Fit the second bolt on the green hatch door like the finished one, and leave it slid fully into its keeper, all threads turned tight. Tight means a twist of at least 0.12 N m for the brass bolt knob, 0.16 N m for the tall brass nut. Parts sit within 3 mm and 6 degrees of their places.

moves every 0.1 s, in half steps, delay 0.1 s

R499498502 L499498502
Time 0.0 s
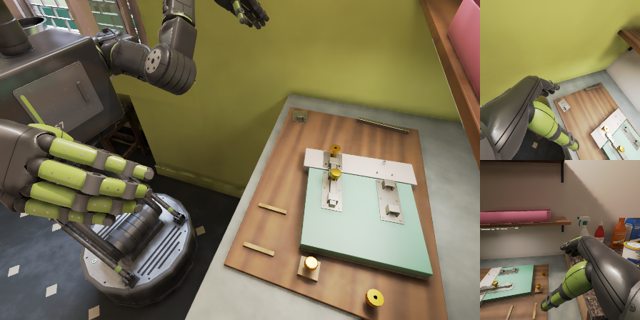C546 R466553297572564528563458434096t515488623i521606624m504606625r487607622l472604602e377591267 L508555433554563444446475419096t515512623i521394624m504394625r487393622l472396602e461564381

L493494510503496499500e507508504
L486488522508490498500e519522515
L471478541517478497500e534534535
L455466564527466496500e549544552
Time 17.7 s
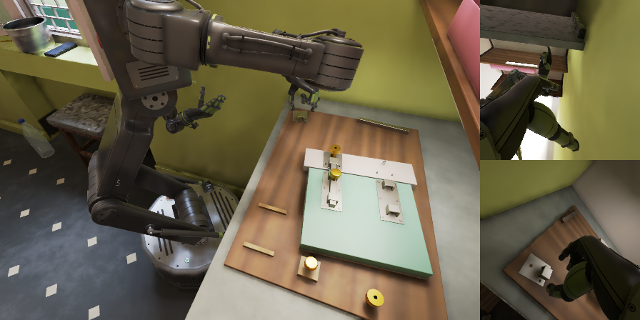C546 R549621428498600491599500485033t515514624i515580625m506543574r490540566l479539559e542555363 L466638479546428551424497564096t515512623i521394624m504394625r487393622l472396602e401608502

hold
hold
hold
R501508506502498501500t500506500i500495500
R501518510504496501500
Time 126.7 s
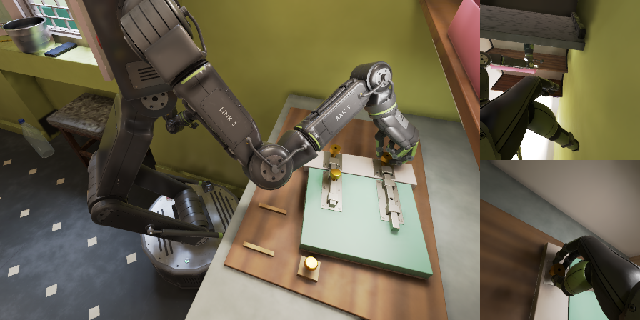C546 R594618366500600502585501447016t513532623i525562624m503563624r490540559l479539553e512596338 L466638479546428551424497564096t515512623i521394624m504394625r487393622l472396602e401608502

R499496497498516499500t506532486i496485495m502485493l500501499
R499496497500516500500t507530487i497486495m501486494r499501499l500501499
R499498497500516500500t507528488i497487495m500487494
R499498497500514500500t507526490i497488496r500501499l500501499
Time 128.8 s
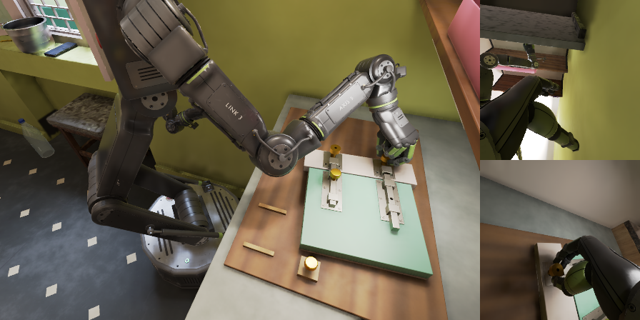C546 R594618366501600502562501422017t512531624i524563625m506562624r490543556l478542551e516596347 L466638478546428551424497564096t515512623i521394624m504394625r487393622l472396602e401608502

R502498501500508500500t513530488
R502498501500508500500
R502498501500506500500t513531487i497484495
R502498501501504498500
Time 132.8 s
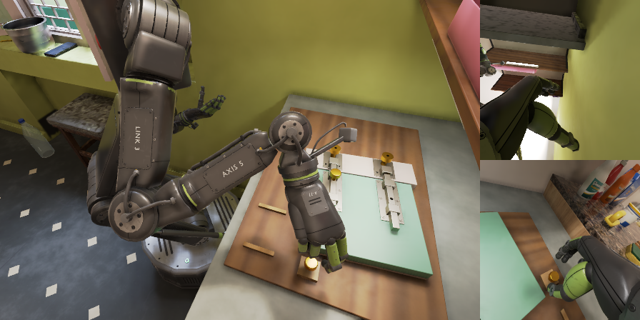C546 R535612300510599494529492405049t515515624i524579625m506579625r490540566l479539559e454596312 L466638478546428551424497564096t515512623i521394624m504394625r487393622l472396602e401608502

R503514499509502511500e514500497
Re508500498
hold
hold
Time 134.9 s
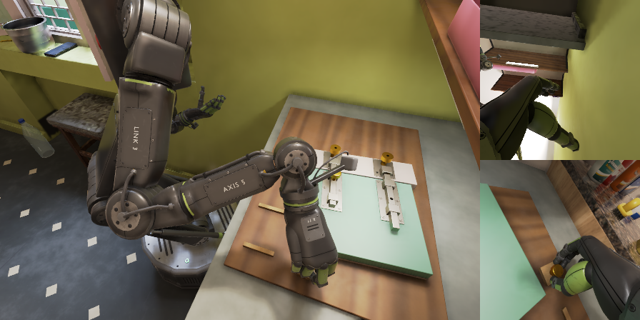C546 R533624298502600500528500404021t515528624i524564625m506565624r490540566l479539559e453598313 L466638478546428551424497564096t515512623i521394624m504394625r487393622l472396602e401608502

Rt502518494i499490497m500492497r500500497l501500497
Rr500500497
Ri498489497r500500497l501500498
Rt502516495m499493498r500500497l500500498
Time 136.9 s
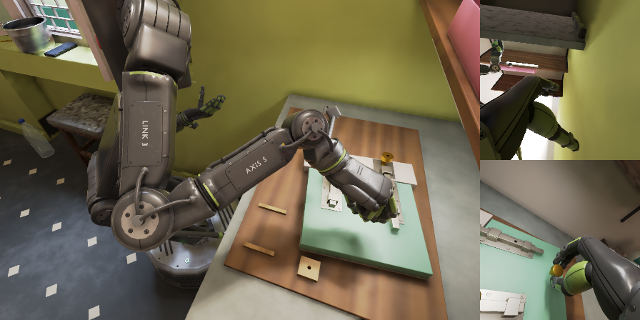C546 R565610321524597490586474456019t515529624i524563625m506563624r490542556l478541551e463587302 L466638478546428551424497564096t515512623i521394624m504394625r487393622l472396602e401608502

R598500565499430519500e607412465
R586502559502440523500e611398478
R563502542505456525500e598398490
R535502516508478524500
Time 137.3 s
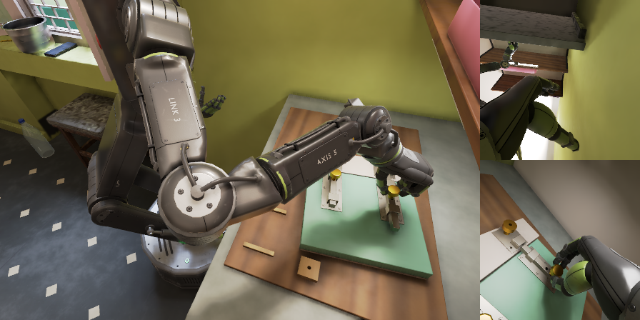C546 R584611335511599498599489504019t515529624i524563625m506563624r490542556l478541551e486568295 L466638478546428551424497564096t515512623i521394624m504394625r487393622l472396602e401608502

R512504501507494519500
R503500499503500509500
hold
hold
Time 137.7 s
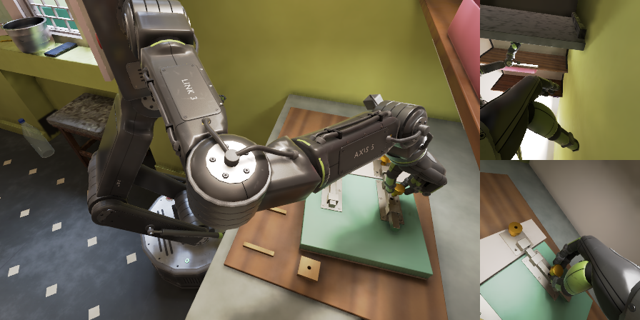C546 R587612336499600502600500509019t515529624i524563625m506563624r490542556l478541551e496557296 L466638478546428551424497564096t515512623i521394624m504394625r487393622l472396602e401608502

R499498502
hold
hold
R499500502496500499500
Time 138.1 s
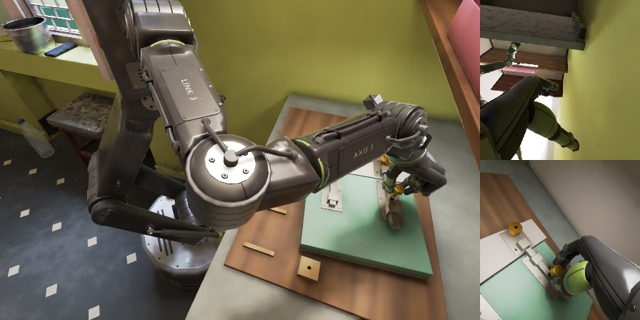C546 R587612336500600502600500509019t515529624i524563625m506563624r490542556l478541551e496557296 L466638478546428551424497564096t515512623i521394624m504394625r487393622l472396602e401608502

R499502502493500500500
R499502502e506496502
R499502502e503496499
R499504502e502502501
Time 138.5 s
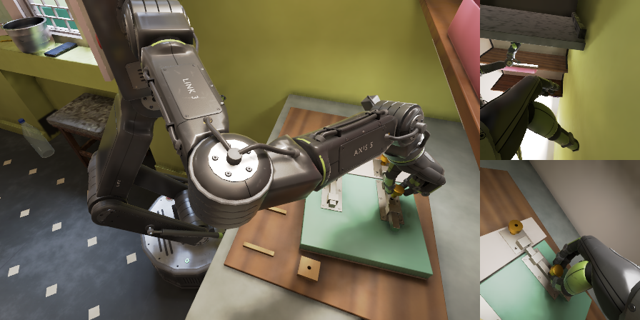C546 R587613336500600499600500509019t515529624i524563625m506563624r490542556l478541551e497557296 L466638478546428551424497564096t515512623i521394624m504394625r487393622l472396602e401608502

Re502502501
R499502502
hold
hold
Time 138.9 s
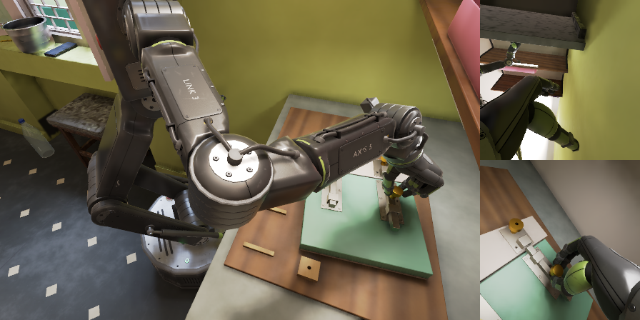C546 R587614336500600499600501509019t515529624i524563625m506563624r490542556l478541551e497557296 L466638478546428551424497564096t515512623i521394624m504394625r487393622l472396602e401608502

hold
hold
hold
hold
R498498503
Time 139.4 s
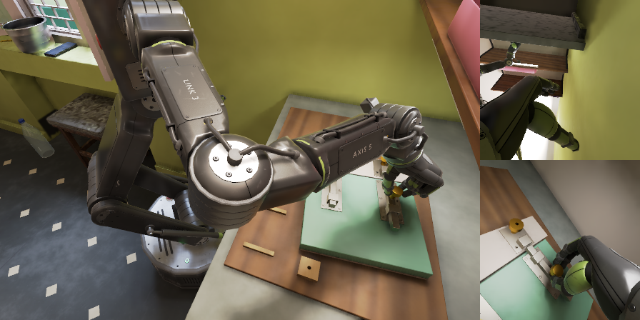C546 R587614336500600499600500509019t515529624i524563625m506563624r490542556l478541551e497557296 L466638478546428551424497564096t515512623i521394624m504394625r487393622l472396602e401608502

hold
hold
R497498501503502499500
R497500501505504496500
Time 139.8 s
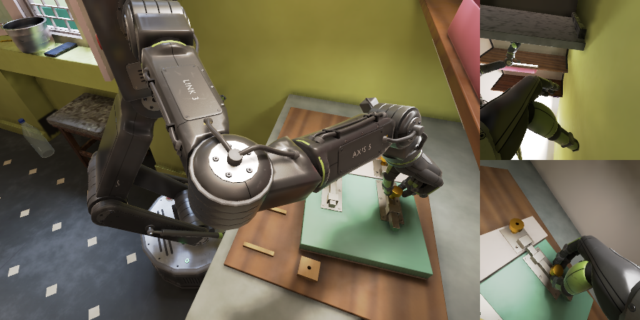C546 R586614336500600499600500509019t515529624i524563625m506563624r490542556l478541551e497557296 L466638478546428551424497564096t515512623i521394624m504394625r487393622l472396602e401608502

R497500501504506498500
R499498502502512501500
R498500503499544502500
R498500503499580502500
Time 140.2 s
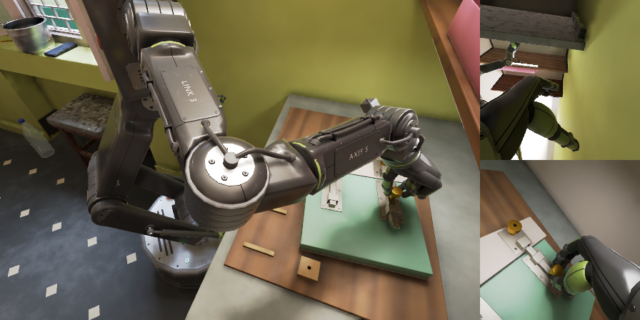C546 R586614336501600502600499503019t514530624i524563625m506563625r490542556l478541551e496558296 L466638478546428551424497564096t515512623i521394624m504394625r487393622l472396602e401608502

R499498502500598500500t502507498i499494499m500495498
R499498502500604500500
R499498502497604501500
R498498503497600501500m500496498
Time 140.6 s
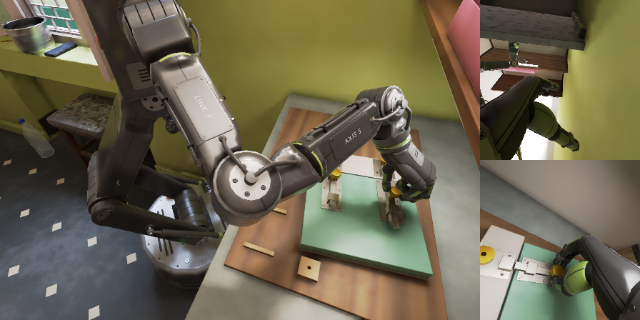C546 R586614336501600503580501440019t514530624i524563626m506563624r490542556l478541551e503573305 L466638478546428551424497564096t515512623i521394624m504394625r487393622l472396602e401608502

R498498506499564502500
R498498503499524502500i499495498
hold
hold
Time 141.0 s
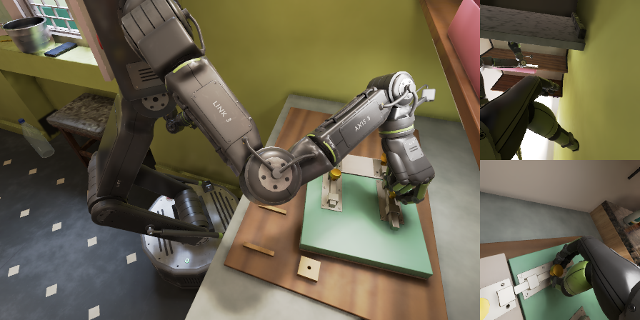C546 R586615336502600503543502410019t514529624i524563625m506563624r490542556l478541551e511581317 L467638478546428551424497564096t515512623i521394624m504394625r487393622l472396602e401608502

R498498503500498500500m500497499
R498498503500488500500t500503500i500498500m500499500
R498498503500454500500t500499500i500501500m500501500
R496498502500422500500t500497500i500503500m500503500
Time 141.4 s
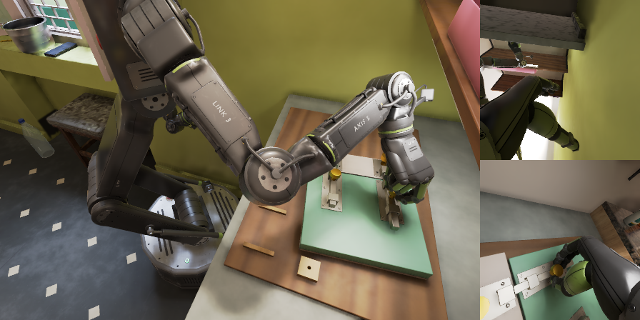C546 R586615336502600503546502411019t515529624i524563625m506563624r490542556l478541551e510581317 L467638478546428551424497564096t515512623i521394624m504394625r487393622l472396602e401608502

R497498501500406500500t500495500i500504500m500505500e447432421
R497496501501402498500t500494500i500507500m500507501r500498503l500499503
R499496502501402498500t500496500m500505501r500498506
R501496503502404501500i499503500r500498506l501497504e471418457
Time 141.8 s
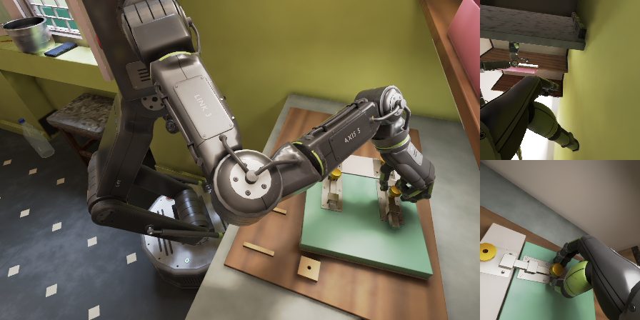C546 R586615336501600502591500458029t515524624i524569626m506568624r490542557l478541552e500568301 L466638478546428551424497564096t515512623i521394624m504394625r487393622l472396602e401608502

R502496501503414499500r500500502l501499504
R502496501501426498500i500499500r500500502l501499504e496440485
R502496501501430498500r500500502
R503494499501434498500
